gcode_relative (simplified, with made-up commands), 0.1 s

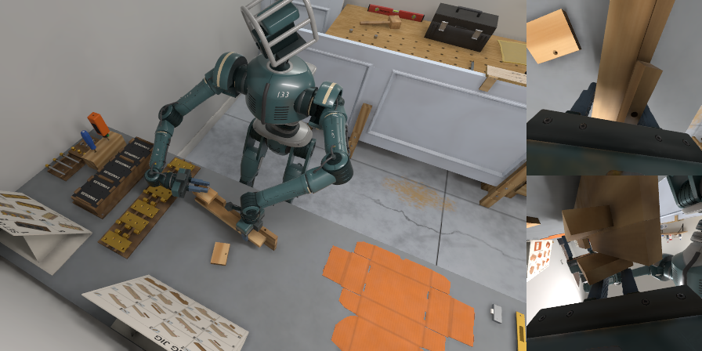R 457 -100 135, -35 93 -12, -94 -35 0, 20. L 512 135 62, 0 0 -100, -99 17 0, 58. Base. Camera 929 385 1067, -54 -26 -80, -46 89 2

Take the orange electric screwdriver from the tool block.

T2 G91 G1 X0.0 Y0.0 Z0.0 A0.0 B0.0 C0.0 S17.8
